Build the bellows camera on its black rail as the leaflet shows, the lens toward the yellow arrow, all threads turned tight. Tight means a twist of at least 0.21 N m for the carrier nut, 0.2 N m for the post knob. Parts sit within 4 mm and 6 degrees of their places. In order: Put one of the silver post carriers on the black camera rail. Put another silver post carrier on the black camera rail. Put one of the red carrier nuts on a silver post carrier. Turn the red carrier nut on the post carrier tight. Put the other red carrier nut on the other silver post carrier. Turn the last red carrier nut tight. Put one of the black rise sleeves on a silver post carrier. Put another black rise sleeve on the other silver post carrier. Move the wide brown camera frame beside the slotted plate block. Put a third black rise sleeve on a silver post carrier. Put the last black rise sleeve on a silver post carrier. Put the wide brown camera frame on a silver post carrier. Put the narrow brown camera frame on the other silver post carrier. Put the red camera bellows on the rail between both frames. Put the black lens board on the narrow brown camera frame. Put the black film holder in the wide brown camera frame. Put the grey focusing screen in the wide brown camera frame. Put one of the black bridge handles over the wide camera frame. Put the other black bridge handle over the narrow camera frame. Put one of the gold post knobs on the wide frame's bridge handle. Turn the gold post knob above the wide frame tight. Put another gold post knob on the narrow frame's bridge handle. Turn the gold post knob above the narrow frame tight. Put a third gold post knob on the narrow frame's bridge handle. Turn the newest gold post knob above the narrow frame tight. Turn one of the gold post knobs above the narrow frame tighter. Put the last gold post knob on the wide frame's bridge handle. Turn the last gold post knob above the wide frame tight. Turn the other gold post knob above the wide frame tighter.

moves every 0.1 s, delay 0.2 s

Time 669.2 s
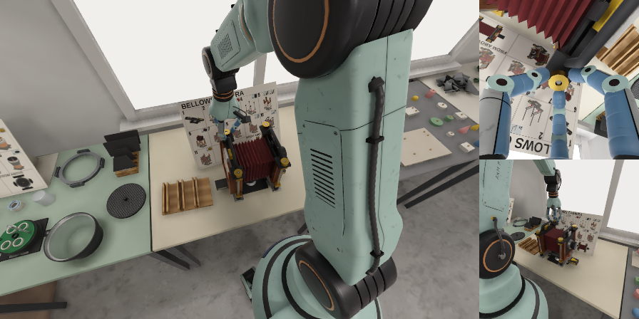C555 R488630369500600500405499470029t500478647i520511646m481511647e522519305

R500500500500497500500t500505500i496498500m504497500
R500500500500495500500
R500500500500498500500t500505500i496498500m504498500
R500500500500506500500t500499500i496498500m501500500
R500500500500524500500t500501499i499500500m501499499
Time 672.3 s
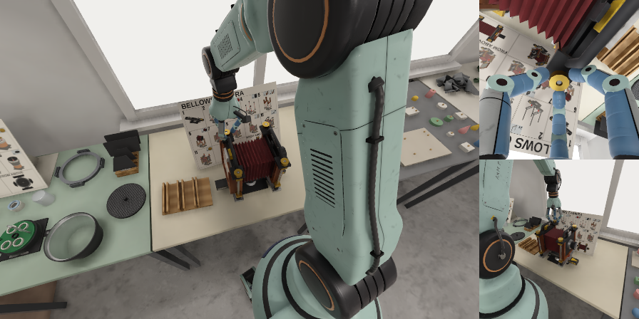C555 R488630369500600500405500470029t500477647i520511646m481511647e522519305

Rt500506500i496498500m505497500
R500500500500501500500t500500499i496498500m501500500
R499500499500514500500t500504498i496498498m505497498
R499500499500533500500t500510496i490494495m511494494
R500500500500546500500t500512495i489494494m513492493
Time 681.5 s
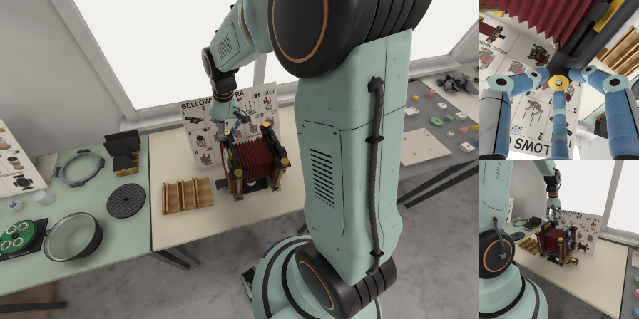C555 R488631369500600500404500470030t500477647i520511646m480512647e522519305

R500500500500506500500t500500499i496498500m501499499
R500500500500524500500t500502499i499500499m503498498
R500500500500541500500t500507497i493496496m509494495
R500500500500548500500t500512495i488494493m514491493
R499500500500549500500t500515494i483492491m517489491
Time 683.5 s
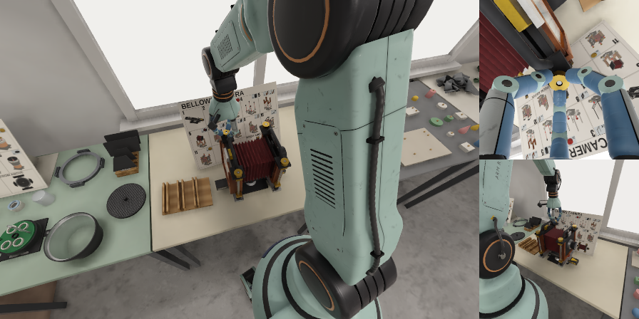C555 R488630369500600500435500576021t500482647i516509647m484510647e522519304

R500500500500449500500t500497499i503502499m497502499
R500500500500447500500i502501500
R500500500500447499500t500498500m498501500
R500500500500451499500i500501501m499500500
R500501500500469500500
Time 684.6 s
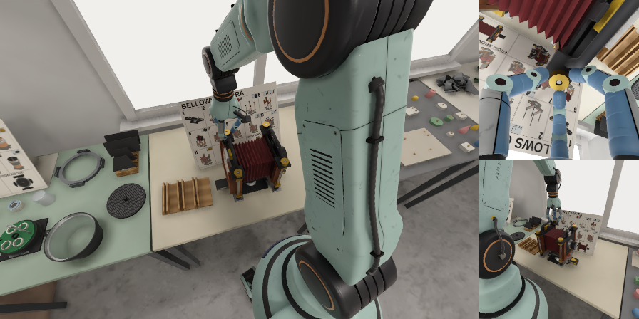C555 R488630369500600500405500470030t500477646i520511646m480512647e522519304

R500500500500498500500t500504500i496498500m505497500
R500500500500495500500t500504500
R500500500500497500500t500504500i496498500m505497499
R500500500500502500500t500504500i496498500m500500499
R500500500500518500500t500503499i496497498m506497497
R500500500500537500500t500507496i490494494m512493494
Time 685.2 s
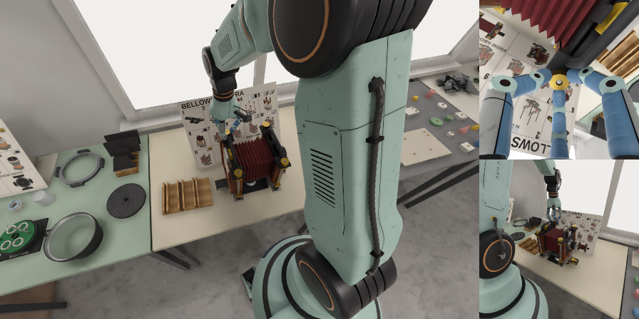C555 R488630369500600500405500468022t500481647i516510647m483510647e522519305

R500500500500547500500t500509495i488494493m514492493
R500500499500550500500t500510495i486494493m514491493
R500499499500550500500t500511495i485493492m515491492
R500499499500550501500i484492491m516490491
R500499500500535501500
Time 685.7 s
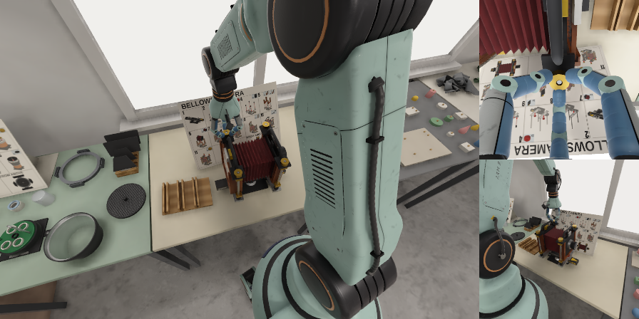C555 R488630369500600500413500549020t500482646i516509646m485509646e522519304

R500499500500515500500
Ri485493492m515492492
Rt500507497i489495495m511494495
hold
R499499499500502500500t500504498i494498497m506497497
R499500499500506500500t500501500i499500500m500499500
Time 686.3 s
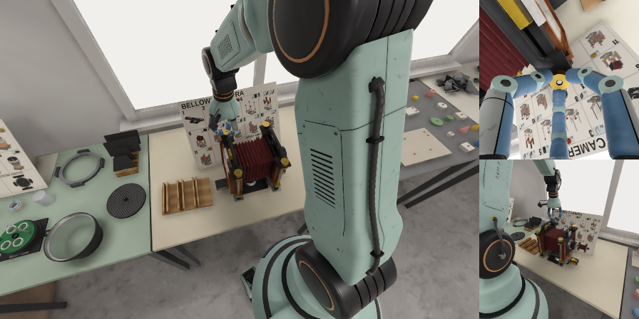C555 R488630369500600500432500574020t500482646i516509646m485509646e522519304

R500500500500495500500t500498500i502501500m499501500
R500500500500470500500t500497500i503501500m498501500
R500500500500453500500
R500500500500448500500
R500500500500447500500i501501500m498501500
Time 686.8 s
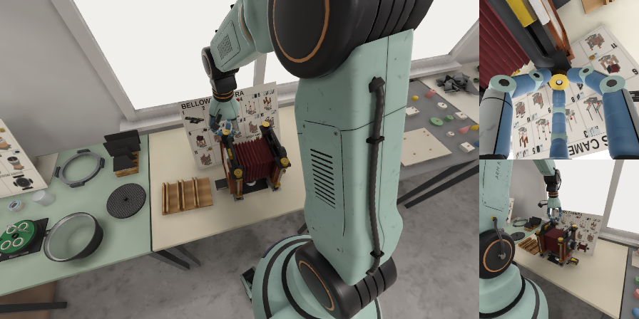C555 R488630369500600500416500554025t500479646i518510646m482510647e522519304

R500500500500447499500t500499500
R500500500500459499500
R500500500500481500500
Rt500499500i500501500
R500500500500500500500
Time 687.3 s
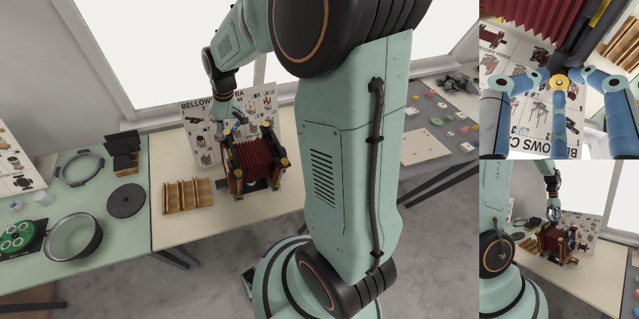C555 R488630369500600500403500474029t500478646i519511646m480511647e522519305

hold
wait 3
R500501499
hold
R500500500
hold
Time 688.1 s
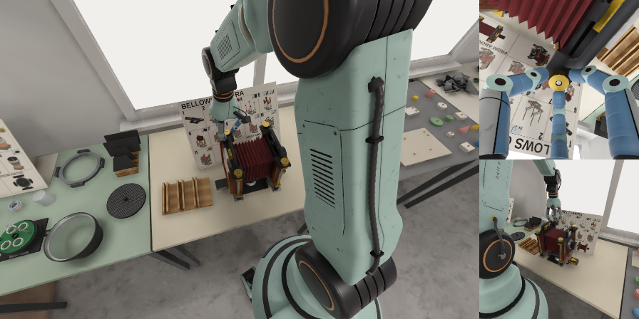C555 R488631369500600500404500471030t500477646i519511646m480511647e522519305

Rt500502500i499499500m503499500
R500500500500498500500t500504500i496498500m505498500
R500499500500495500500t500504500m505497500
Rt500504500i496498500m505497500
R500500500500502500500t500501500i500499500m502499499
R500500500500518500500t500505498i493496497m508496496
R500500500500537500500t500510495i487492493m514492492
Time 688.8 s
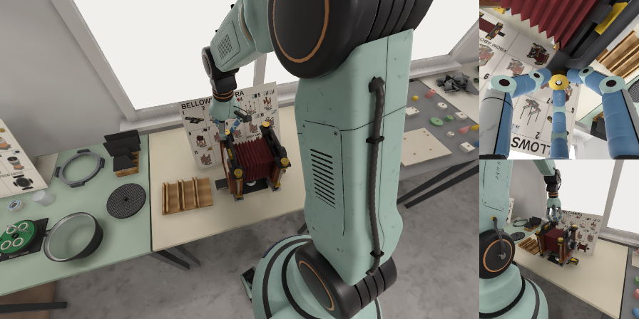C555 R488630369500600500406500467023t500481647i517510647m484509648e522519304

R500500500500547500500t500512494i483491491m517489490
R500500500500550500500i484492491m515488490
R500499500500550501500
R501499500500549501500m514488491
R501499499500535500500i485493492
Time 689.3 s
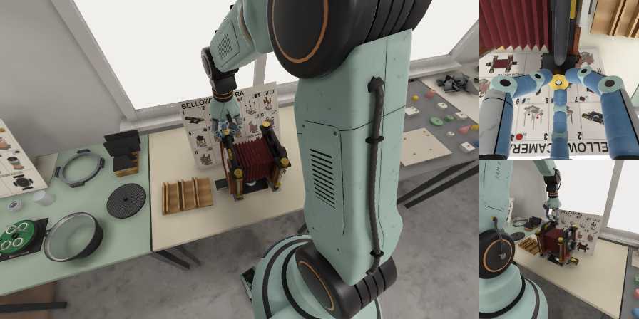C555 R488631369500600500408500540019t500482646i516508646m486510646e522519304

R500499499500515500500
hold
hold
R500499499500503500500t500509496i489494494m511491493
Rt500503499i496498498m504497498
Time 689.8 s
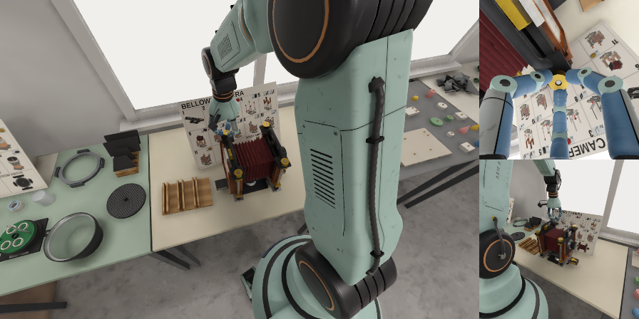C555 R488631369500600500433500574019t500482646i515509646m486510646e522519304

R500499500500483500500t500499500i501500500m499500500
R500499500500460500500t500497500i503501500m498501500
R501500500500449500500t500497500i503501500m498502500
R501500500500447499500
R500500500500447499500t500500499
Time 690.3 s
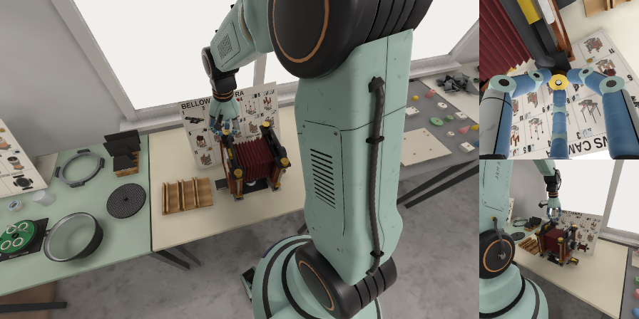C555 R488630369500600500416500554024t500480646i517510646m484510647e522519304

R499500500500452500500t500501500
R500500500500470500500t500500501m498500500
R500500500500489500500t500499501i501500500
hold
Rt500499500
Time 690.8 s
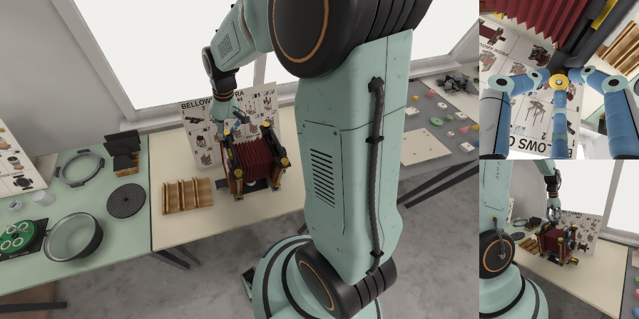C555 R488630369500600500404500472027t500479646i519511646m482512647e522519305

Rt500503500i498499500m502498500
R500500500500498500500t500505500i496498500m505497500
R500501500500495500500t500505500m505497500
R500501500500497500500t500500499i496498500m505497499
R500500500500503500500t500503499i498499500m503498499
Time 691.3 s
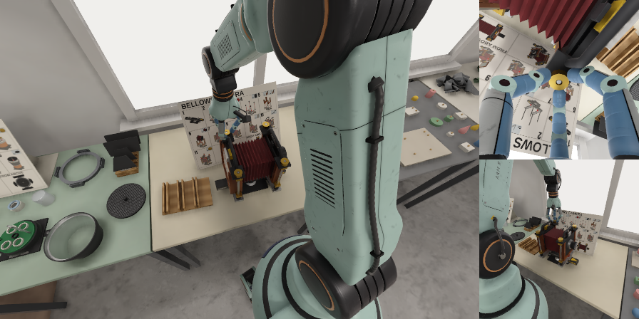C555 R488630369500600500405500468023t500480647i517510646m483510647e522519305

R500500499500518500500t500508497i492496496m509495495
R500500500500537500500t500513495i486492492m514492492
R500500500500547500500t500514494i484491491m517489490
R500500500500550500500i484493491
R500500500500551500500t500513494m515488491
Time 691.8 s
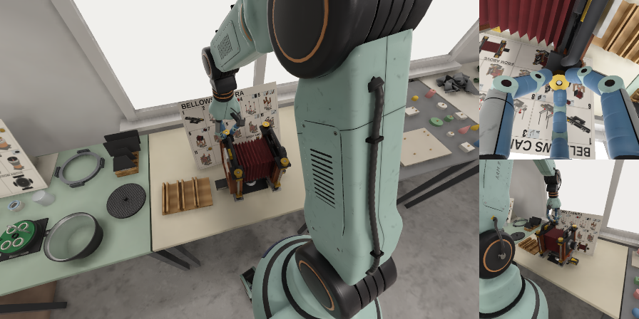C555 R488631369500600500400500503020t500482647i516508646m486510647e522519305

R500499500500550501500
R500499500500535501500i484494492
R500499500500515500500
Rt500510495i487496494m512489493
Rt500509496i488497495m510490494
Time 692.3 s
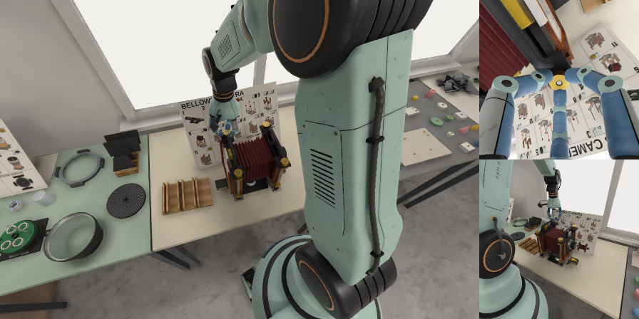C555 R488631369500600500432500573019t500482647i516508646m486510647e522519304

hold
hold
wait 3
R500499500500504500500t500507497i491498496m508493495
Rt500502499i497499499m503497499
R500499500500483500500t500499500i501500500m499500500
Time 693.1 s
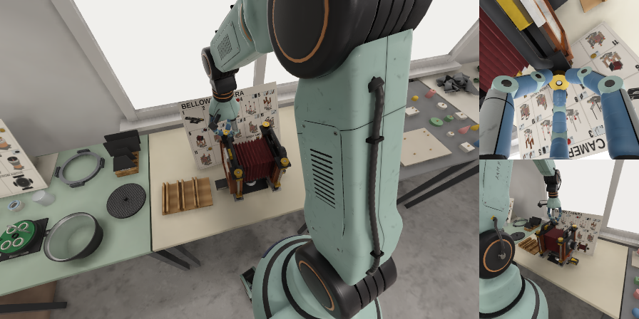C555 R488631369500600500432500574020t500482647i516508646m485509647e522519304

R500499500500460500500t500497500i503502500m497501500
R500500500500449500500t500496500i504502500m497502500
R500500500500447500500t500497500
R500500500500447500500i501501500m498502500
R500500500500451500500
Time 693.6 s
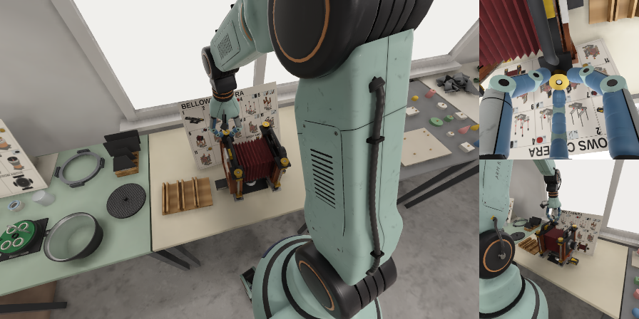C555 R488630369500600500407500536026t500479647i518510646m482510647e522519304

R500500500500469499500m499500499
hold
hold
hold
hold
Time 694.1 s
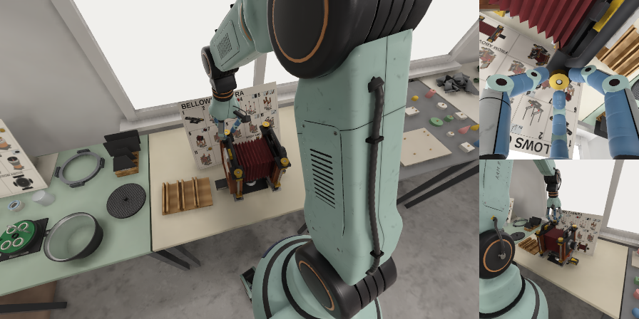C555 R488630369500600500405500470030t500477647i520511646m480512647e522519305

hold
R500501500
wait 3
R500500500500497500500t500506499i496498500m504498500
R500500500500495500500
R500500500500498500500t500505500i496498500m504498500
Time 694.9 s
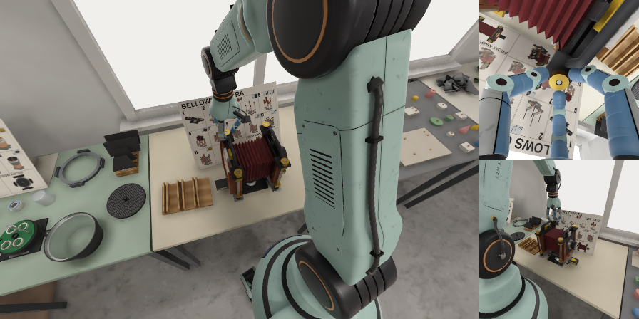C555 R488630369500600500405500470030t500477647i519511646m480511646e521519305

R500500500500505501500t500499500i496498500m504498500
R500500500500524501500t500502499i496498498m504498498
R500500500500541500500t500508496i490495495m509494495
R500500500500548500500t500513494i485492491m514491491
R500500500500550500500t500513494i484492491m514490492
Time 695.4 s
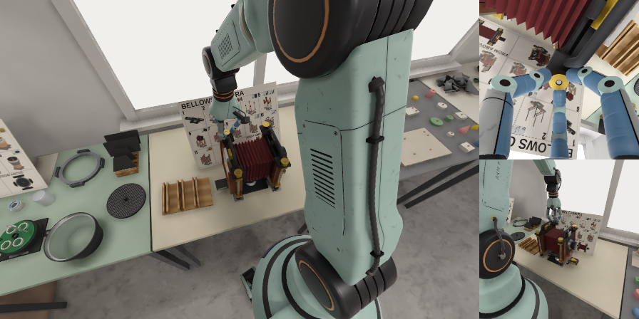C555 R488630369500600500402500482022t500480647i516509647m484510647e522519305

R500499500500550500500
R500499500500547500500
R500499500500530501500
hold
R500499500500501500500t500510495i488493493m511493494
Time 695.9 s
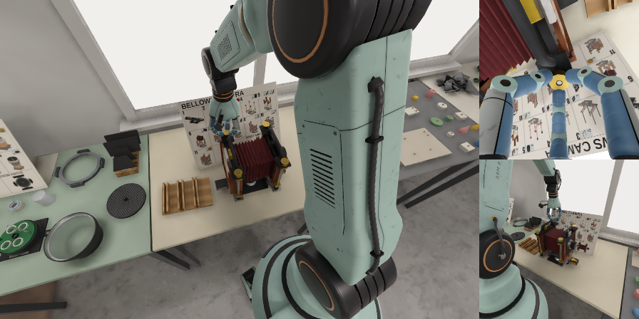C555 R488631369500600500426500567020t500482646i515509646m485509646e522519305

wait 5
R500498500
hold
hold
R500498500500504500500t500510496
Rt500504499i495497498m505497498
